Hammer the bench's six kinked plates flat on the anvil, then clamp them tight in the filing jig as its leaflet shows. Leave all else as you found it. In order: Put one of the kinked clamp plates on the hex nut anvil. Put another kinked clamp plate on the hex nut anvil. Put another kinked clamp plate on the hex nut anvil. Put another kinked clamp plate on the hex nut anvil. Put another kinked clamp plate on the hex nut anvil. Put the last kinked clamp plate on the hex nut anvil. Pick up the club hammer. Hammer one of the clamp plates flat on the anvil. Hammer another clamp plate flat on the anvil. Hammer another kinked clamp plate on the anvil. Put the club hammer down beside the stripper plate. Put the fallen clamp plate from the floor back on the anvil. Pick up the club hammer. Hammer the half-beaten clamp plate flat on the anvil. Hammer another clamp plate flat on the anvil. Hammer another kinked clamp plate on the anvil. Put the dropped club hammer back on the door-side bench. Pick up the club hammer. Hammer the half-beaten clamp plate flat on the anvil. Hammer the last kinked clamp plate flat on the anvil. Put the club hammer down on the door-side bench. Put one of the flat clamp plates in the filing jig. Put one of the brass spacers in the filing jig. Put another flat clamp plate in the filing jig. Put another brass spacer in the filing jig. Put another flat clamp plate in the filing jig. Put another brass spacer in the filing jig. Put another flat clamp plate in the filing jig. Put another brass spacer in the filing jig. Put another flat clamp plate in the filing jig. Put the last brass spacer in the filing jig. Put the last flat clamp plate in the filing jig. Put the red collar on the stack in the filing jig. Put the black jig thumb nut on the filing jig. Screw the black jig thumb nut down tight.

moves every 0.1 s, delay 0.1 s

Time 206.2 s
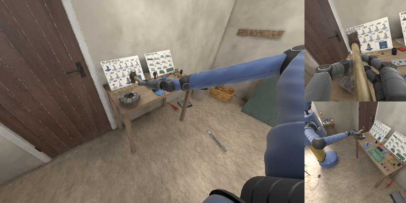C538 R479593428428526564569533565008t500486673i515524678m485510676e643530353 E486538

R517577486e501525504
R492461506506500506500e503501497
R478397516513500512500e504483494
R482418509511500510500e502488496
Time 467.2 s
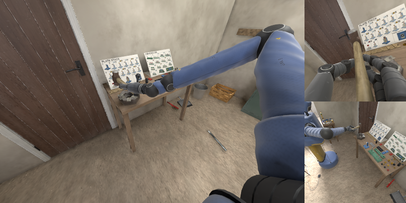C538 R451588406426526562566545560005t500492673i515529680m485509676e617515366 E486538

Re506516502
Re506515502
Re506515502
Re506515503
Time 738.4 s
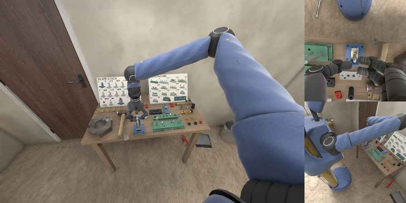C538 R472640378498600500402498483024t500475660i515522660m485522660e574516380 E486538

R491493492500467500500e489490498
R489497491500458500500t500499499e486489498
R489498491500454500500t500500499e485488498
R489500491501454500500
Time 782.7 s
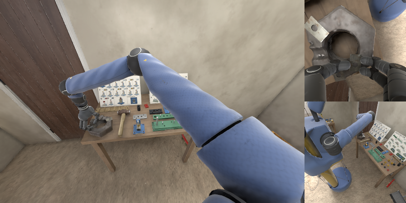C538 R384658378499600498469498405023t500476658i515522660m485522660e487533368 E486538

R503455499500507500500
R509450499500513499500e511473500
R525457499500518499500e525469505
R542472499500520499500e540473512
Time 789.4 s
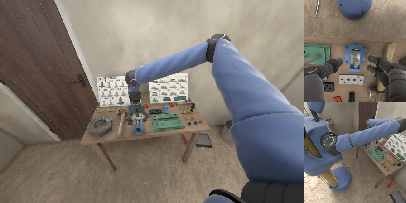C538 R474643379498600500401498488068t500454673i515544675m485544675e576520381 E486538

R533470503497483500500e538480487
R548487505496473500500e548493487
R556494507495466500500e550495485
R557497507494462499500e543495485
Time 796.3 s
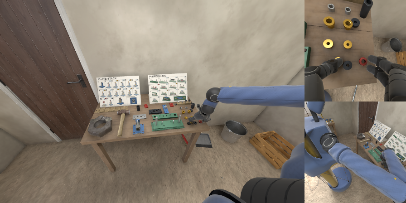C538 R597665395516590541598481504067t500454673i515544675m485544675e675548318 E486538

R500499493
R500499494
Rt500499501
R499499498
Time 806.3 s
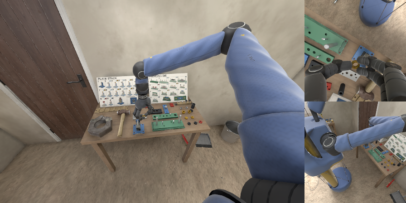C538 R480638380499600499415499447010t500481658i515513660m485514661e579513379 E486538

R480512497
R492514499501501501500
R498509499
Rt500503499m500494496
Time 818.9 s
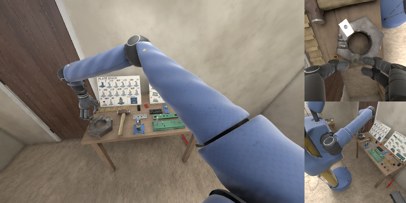C538 R383646390500600498487498401031t500473659i515526660m485526660e484525364 E486538

R495505499
R499500499
R501498498500499500500
hold
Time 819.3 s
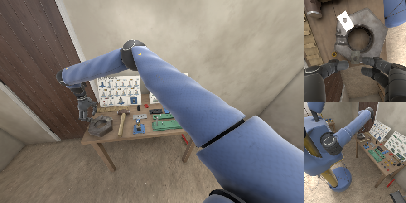C538 R381648390500600498487498401030t500473659i515526660m485526660e483526364 E486538

R500499499
hold
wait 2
R500507499500501500500
R500516499
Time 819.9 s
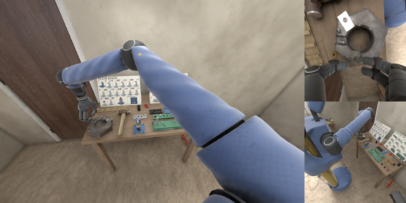C538 R381648390500600498487498401030t500473659i515526660m485526660e482527364 E486538

R500522498501501500500
R499521499501501500500
R499517499e495513499
R500511499e496509499
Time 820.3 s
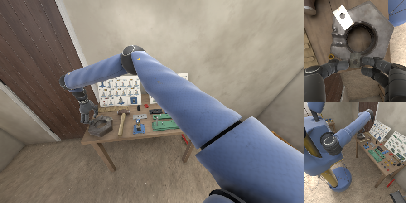C538 R381657390500600498486499401030t500473659i515526660m485526660e481533364 E486538

R501505499e499506500
R501501499e499505500
Re498502499
Rt500499500
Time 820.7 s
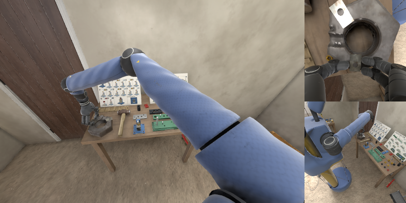C538 R381659390500600499486499401030t500473658i515526660m485526660e481534364 E486538

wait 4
R500500499t500500501
R500501499
R500499499
hold
R500499499
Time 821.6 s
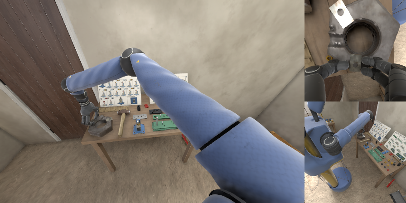C538 R381659390500600499486499401030t500473659i515526660m485526660e480533364 E486538

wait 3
Rt500503500i500497500m500496500
Rt500505500i500495500m500495500
Ri500495500m500495500
Rt500503500i500495500m500495500
Rt500499500i500499500m500499500
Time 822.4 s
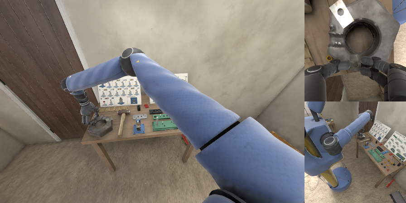C538 R381659390500600499486499401023t500476659i515522661m485522661e480533364 E486538

Rt500501499i500498499m500498499
Rt500502498i500498498m500498498
Rt500503498i500497498m500497498
Ri500497499m500497499
Rt500503499
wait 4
R500497499
R500495499
R500493499
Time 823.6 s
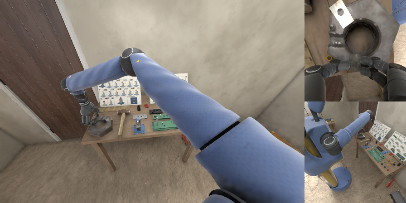C538 R381658390500600499486499401023t500475659i515521660m485521660e480533363 E486538

R501490499500501500500
R501479499500502500500
R501467499500503500500
R505457499500508500500
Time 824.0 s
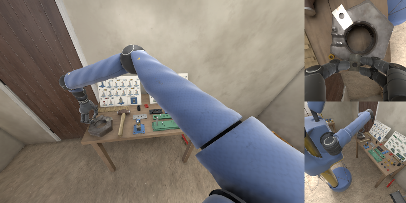C538 R381648390500600499482499402023t500475659i515521660m485521660e482528364 E486538

R512456497500514500500
R527465496500518500500
R541478495499519500500e543489520
R549491494499519500500e548492521
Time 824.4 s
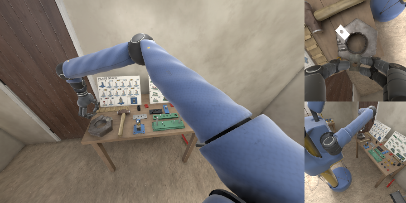C538 R391637389499600500461499408023t500475659i515521660m485521660e496520369 E486538

R551497494499520499500e548488517
R551500493499520499500e546490515
R551500492498521499500e548496515
R551501492499521500500
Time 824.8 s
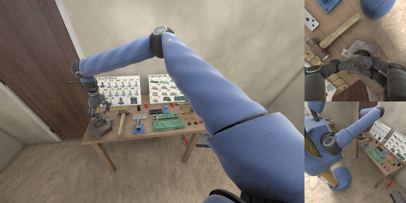C538 R415636386498600499433498426023t500475659i515521660m485521660e516516376 E486538

R551501493499522500500
R552501493499522499500
R550500493499521499500e547506509
R550501493499520499500e546494504
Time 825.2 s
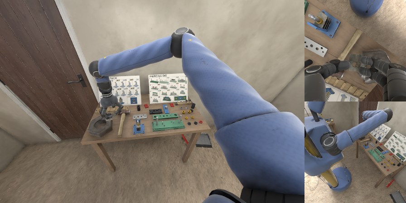C538 R433637383497600500415498447023t500475659i515521660m485521660e538518381 E486538

R550500493499519499500e544486500
R550500492499518499500e544489499
R550500493499517499500e548499500
R549500493499516500500e549505500
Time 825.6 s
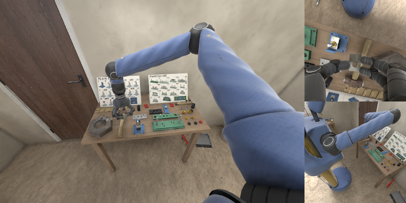C538 R454637381498600500404498471023t500475659i515521660m485521660e558514381 E486538

R547500494499513500500e547504498
R540504494499510499500
R530509495499507499500
R517512497500504499500
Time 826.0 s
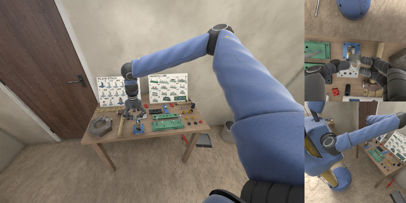C538 R472640379497600500401497488023t500475659i515521660m485521660e574516380 E486538

R507514498
R501509498
hold
R499498499
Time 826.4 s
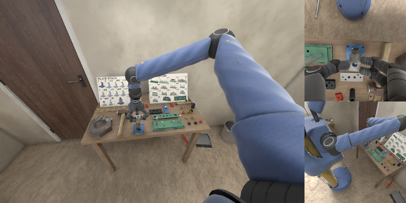C538 R473643378498600500401498488023t500475659i515521660m485521660e575518381 E486538

hold
hold
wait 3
R498499498
hold
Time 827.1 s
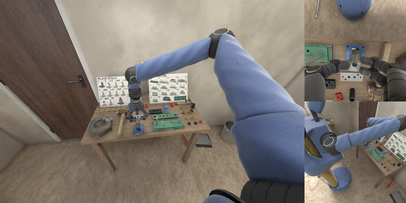C538 R473643378498600500401498488023t500475659i515521660m485521660e575518381 E486538

R498498499
hold
hold
R499502499500499500500
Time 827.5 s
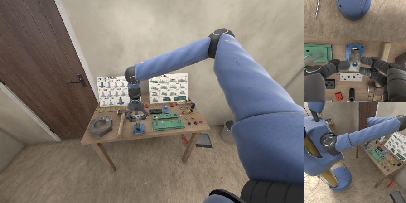C538 R473643379498600500401498488023t500475659i515521660m485521660e575518381 E486538

R499505499
R499509499
R499511499
R499512498
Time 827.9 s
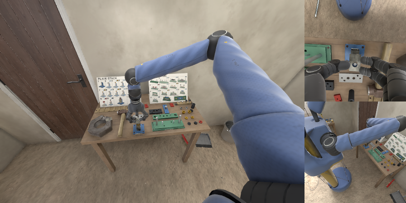C538 R473647379498600500401498487023t500475659i515521660m485521660e574521382 E486538

R499512498
R499512499e497508502
R499512499
R500510499
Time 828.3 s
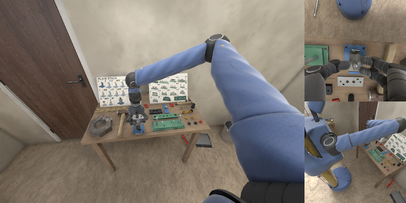C538 R472652379498600500401498487023t500475659i515521660m485521660e573524383 E486538

R500506499
hold
hold
R499499499
hold
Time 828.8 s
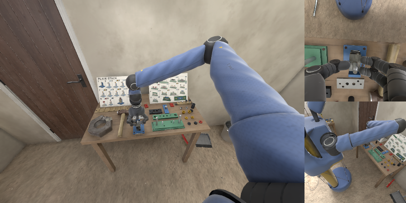C538 R472654379498600500401498487023t500475659i515521660m485521660e573525383 E486538

Rt500503499i500498499m500498499
Rt500501500i500499500m500499500
Rt500499500i500501500m500501500
Rt500497500i500502500m500502500
Rt500496500i500504500m500504500
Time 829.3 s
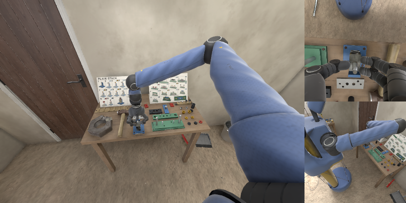C538 R472654379498600500401498487025t500474659i515522660m485522660e573526383 E486538

Rt500496500i500506500m500506500
hold
hold
hold
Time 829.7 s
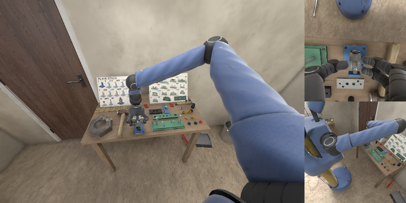C538 R472654379498600500401498487034t500471659i515528660m485528661e573526383 E486538

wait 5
R499496498
R500483498
R498468499
R491456502e499474494
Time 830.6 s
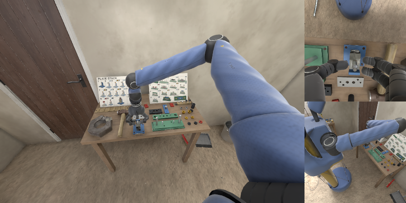C538 R472648378498600500401498487034t500471659i515528660m485528661e574522382 E486538

R480454505500499500500e487471494
R464468511500498499500
R451488516500498499500
R442499520500497499500
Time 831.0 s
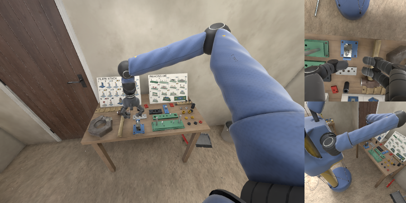C538 R459636384498600500401498485034t500471659i515528660m485528660e562514382 E486538

R442500520500497500500e444503501
R442500519500497500500
R444499518501496501500
R443500518501496501500
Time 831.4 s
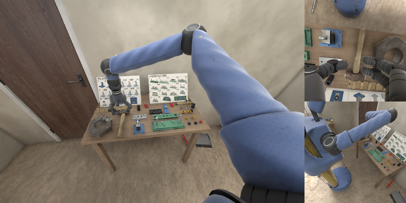C538 R436636392499600499402499481034t500471659i515528660m485528660e539515381 E486538

R442500519501496501500e443507492
R442500519501496501500e441506489
R443499519502496501500
R444500519502497500500
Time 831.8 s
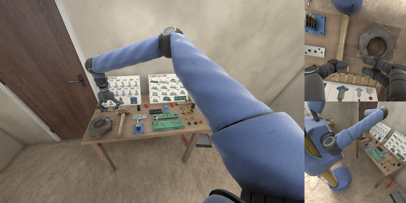C538 R412636400499600498403498475034t500471659i515528660m485528660e515518376 E486538

R443501519501497500500
R444501518501497501500
R447503518502497501500
R459517514e445525475
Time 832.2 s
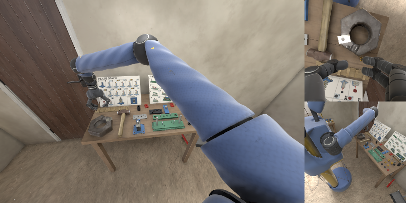C538 R387638409499600498405498470034t500471659i515528660m485528660e488524366 E486538

R474534508
R490540505
R498538502
R502530500
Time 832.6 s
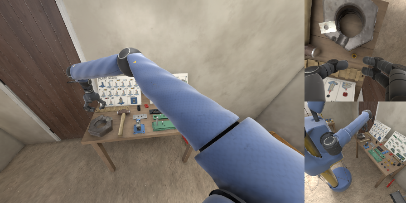C538 R382654411499600499405499470034t500471659i515528660m485528660e478536362 E486538

R501521499
R501511499
hold
hold
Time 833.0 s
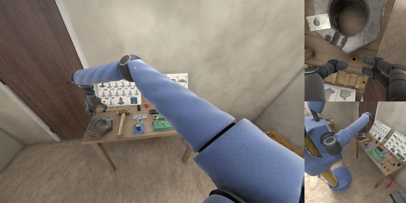C538 R382658411499600499405498470034t500471659i515528660m485528660e478540363 E486538

hold
hold
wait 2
R502498499
hold
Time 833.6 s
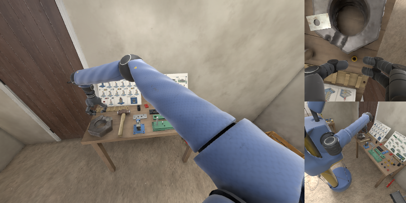C538 R383658411498600500405498470034t500471659i515528660m485528660e478540363 E486538

hold
hold
R501510502t500503499i500499499m500499499
R502521505t500505499i500498499m500497499
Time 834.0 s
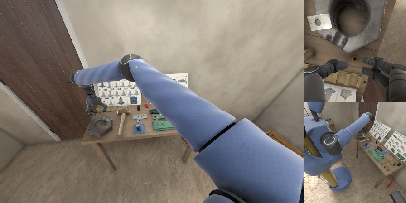C538 R383659412498600500405498470034t500471659i515528660m485528660e478541363 E486538

R502528504t500504500i500496500m500496500
R501527501t500501500i500499500m500499500
R501522500t500502499i500498499m500499499
R501516499t500500501i500499500m500499500
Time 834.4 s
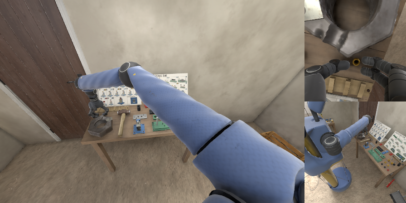C538 R383671413499600499405498470027t500475658i515525659m485525659e476549362 E486538

R501507499t500499500
R501502499t500501500i500498500m500497500
Rt500501500i500499500m500499500
Rt500500501
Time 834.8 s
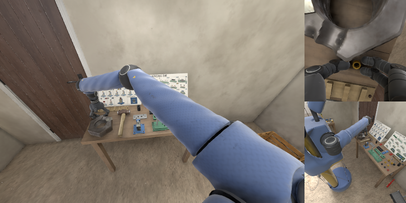C538 R383673413499600500405498470025t500476658i515523660m485523660e476551362 E486538

Rt500503500i500497500m500496500
Rt500504500i500496500
Rt500504500i500496500m500495500
Rt500503500i500496500m500495500
Rt500503500i500496500m500496500
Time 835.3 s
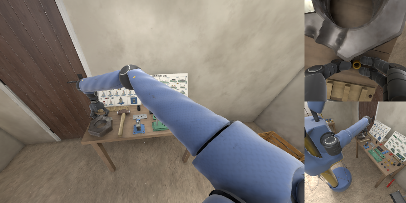C538 R383673413499600500405498470017t500479658i515520660m485519660e476551362 E486538

Rt500503500i500496500m500495500
Rt500503500i500496500m500495500
Rt500498500i500496500m500501500
Rt500500499i500501500m500499499
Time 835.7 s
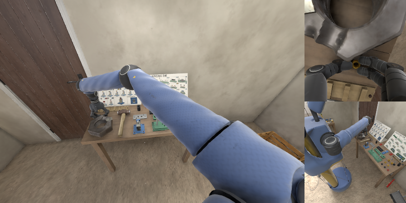C538 R383673413499600500405498470012t500481659i515515660m485515660e476550362 E486538

Rt500502498i500499499m500498498
Rt500504498m500497499
Rt500503499
hold
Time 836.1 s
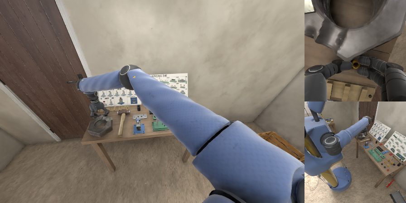C538 R383673413498600499405498470011t500481658i515516659m485515660e476551362 E486538

hold
Ri500498499m500497499
Rt500503499
hold
hold
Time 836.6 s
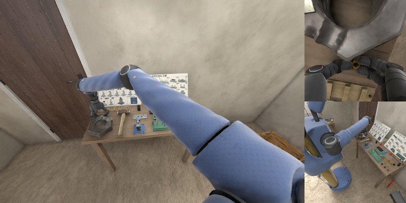C538 R383673413498600500405498470011t500482658i515516660m485515660e476551362 E486538

hold
hold
R500483498e497489498
R500465498
R501447499i500497499
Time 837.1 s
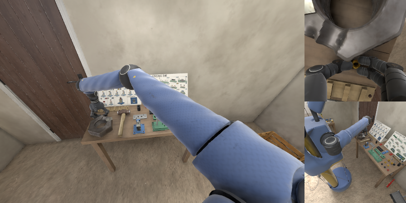C538 R383669413498600500405498470011t500482658i515516660m485515660e477545362 E486538

R502441499m500496498
R501436499
R504440497t500503499
R521455492499499500500t500504499i500497498m500496498e524467508
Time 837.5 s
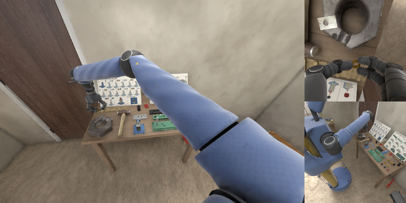C538 R383645413498600500405498470010t500482658i515515660m485515660e481530363 E486538

R540474485499498500500i500496498m500495498e547471520
R555490480499497500500e560479526
R558497478499496500500
R559501478499496499500
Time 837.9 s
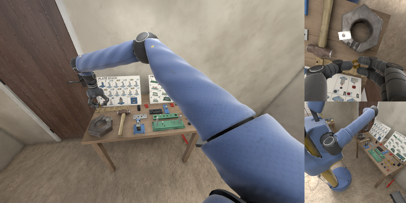C538 R400635407498600500406498467010t500482658i515515660m485514660e505518373 E486538

R559502477499495499500
R559502476499495499500e558493514
R558501477499495500500e556491510
R558501477499495499500
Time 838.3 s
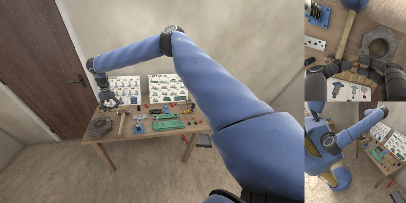C538 R424636398498600501408498461010t500482658i515515660m485514660e531513379 E486538

R559501477498495499500
R558501477499495499500
R558501477499495499500e554496501
R556501478499496499500e552497499
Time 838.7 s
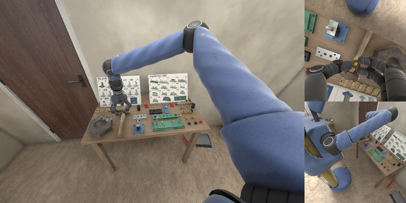C538 R449637389498600500411498455010t500482658i515515660m485514660e554511380 E486538

R553502479499497499500e550499498
R545505482499497499500e542503498
R535508485e531505498
R520513491499499499500e517509501
